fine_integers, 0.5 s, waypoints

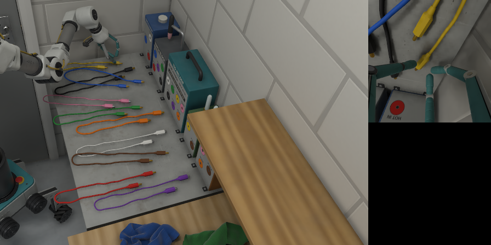R 728 -100 39, 38 -20 -90, 71 69 15, 23, tips 0 -36 199, 8 5 200, -8 5 200. Base. Camera -438 -1157 1372, 59 30 -75, 58 -81 13
72788,-9954,3925,10962,24661,-331,2308,0,-3554,19940,776,482,19960,-776,484,19961,0,0,0

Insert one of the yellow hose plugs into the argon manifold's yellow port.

72801,-9946,1652,10951,24653,-309,2276,0,-3608,19957,752,474,19951,-750,476,19951,1,-2,0
